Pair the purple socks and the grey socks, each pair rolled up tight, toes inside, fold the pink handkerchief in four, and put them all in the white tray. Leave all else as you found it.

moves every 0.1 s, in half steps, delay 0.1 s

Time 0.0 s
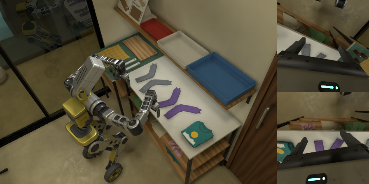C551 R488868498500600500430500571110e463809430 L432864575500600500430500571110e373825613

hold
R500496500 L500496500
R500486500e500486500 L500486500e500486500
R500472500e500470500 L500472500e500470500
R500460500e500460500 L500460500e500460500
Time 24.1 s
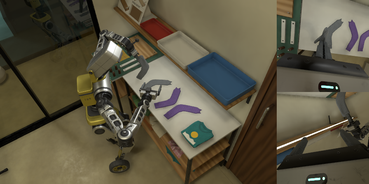C551 R493816522530517594405500531110e450794404 L466826606536593510556488418003e400793652

L496464448455444497500
L498468449457446496500
L500474452459448495500
L508494466466460497500
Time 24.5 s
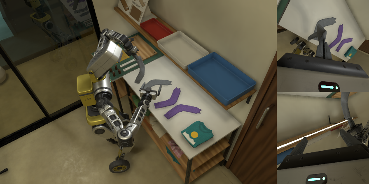C551 R493816522530517594405500531110e450794404 L465818594538592495582464455003e403791651

L519520483477472497500e493504503
L530548500488484496500
L539564510494494496500
L541572515498500496500
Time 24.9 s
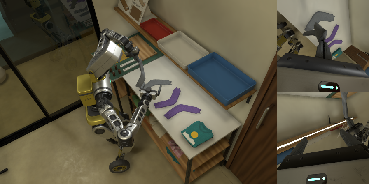C551 R493816522530517594405500531110e450794404 L470824591542590489587457477003e403793652

L542574517500500496500
L542576517500500496500
L543576519
L544574518499500498500
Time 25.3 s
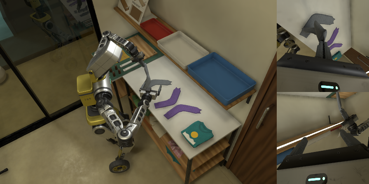C551 R493816522530517594405500531110e450794404 L480841595544589488586454477003e404799652

L546572518
L544572518501500497500e524512496
L546572518
L548570517
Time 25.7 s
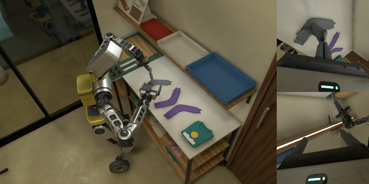C551 R493816522530517594405500531110e450794404 L490857599545589488586454478003e410802651

L550570512
L553566502501500502500
L556564494
L556560490501500502500
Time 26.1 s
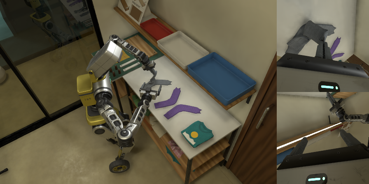C551 R493816522530517594405500531110e450794404 L501872600544589488586454478003e421808646

L553554487502500504500
L541542489
L527528493
L512512497
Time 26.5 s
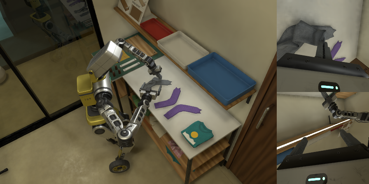C551 R493816522530517594405500531110e450794404 L511883598542590488587456477003e431813641

L504502498
hold
hold
L504506500502500510500
L511512500507500521500
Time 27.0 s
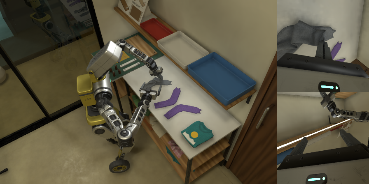C551 R493816522530517594405500531110e450794404 L512884598541590488587457477003e432813640

L519522499511498537500
L525528498514498548500
L526528496512498549500
L524526494511498541500
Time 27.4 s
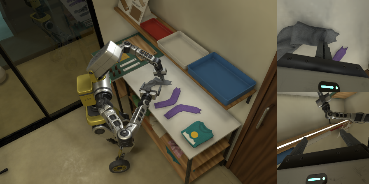C551 R493816522530517594405500531110e450794404 L517890597513599496596487475003e449814624

L517524495509498527500
L514524498506498515500
L512520502
L506512500501500502500
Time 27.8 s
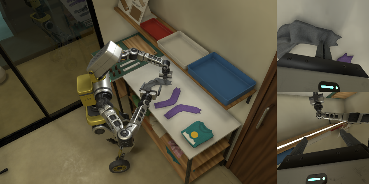C551 R493816522530517594405500531110e450794404 L521895596494600501597506476003e457818610

L503506501
hold
hold
hold
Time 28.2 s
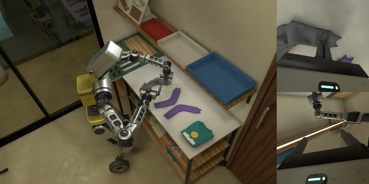C551 R493816522530517594405500531110e450794404 L522896596494600501597506476003e458819609

L500500500500500500540
L500500500500500500540
L500500500500500500533
hold
hold
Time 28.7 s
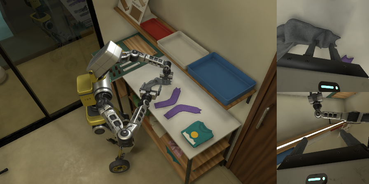C551 R493816522530517594405500531110e450794404 L522896596494600501597506476048e458819609

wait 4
L500502500
L502506499
L502510499
L502508499500498500500
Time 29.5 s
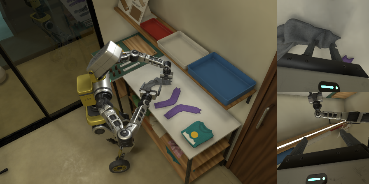C551 R493816522530517594405500531110e450794404 L522897596494600501597506476048e458819608

L502506499
L502506499
hold
hold
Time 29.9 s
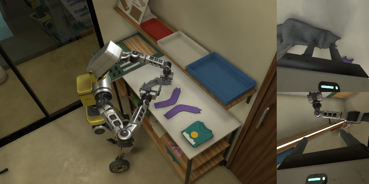C551 R493816522530517594405500531110e450794404 L522898596494600501597506477047e458820607

hold
R500500500500500500460 L500506500500500500460
R500500500500500500460 L500506500500500500460
R503500501500500500460 L498506501500500500460
R503500501500500500476 L500504500500502500485
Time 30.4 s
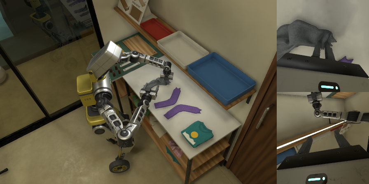C551 R493816522530517594405500531065e450794404 L522898596494600501597506477006e458820607

L500506500
hold
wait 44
L498502501
L498494501500500496500
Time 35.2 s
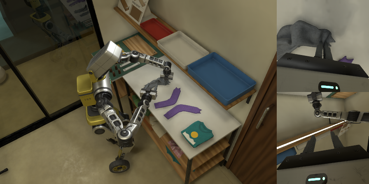C551 R493816522530517594405500531050e450794405 L522897596494600501597506476006e458820608

L491484499500500489500
L478472494499500483500
L468464490500500478500e461462577
L455462486503500475500
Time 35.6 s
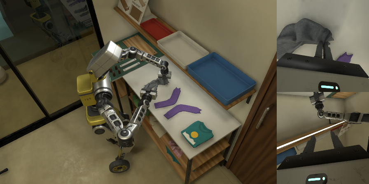C551 R493816522530517594405500531050e450794405 L518892595507600502597494476006e452814621

L445462482504500472500
L437460479503502471500
L431452475504502468500
L432442476507500469500
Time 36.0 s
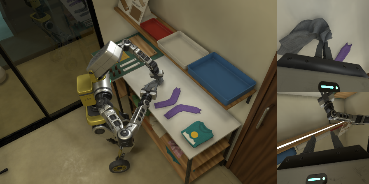C551 R493816522530517594405500531050e450794405 L504882591530595505593472475006e439807636

L441428483510498476500
L456416492511498485500
L470406502514498492500e484456509
L478398505516498498500e498446501
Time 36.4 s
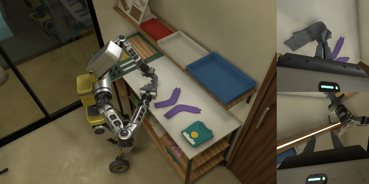C551 R493816522530517594405500531050e450794405 L494864589543589513588461474006e432800641

L480396504515498500500
L484402502516502502500
L488416496518512506500
L495436487518528512500
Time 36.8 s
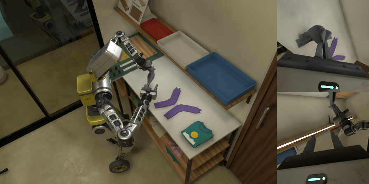C551 R493816522530517594405500531050e450794405 L490843589543588523588466467006e432790640

L502458478518546518500
L507474469518558523500
L508482466516562524500e519476479
L510484466516564524500
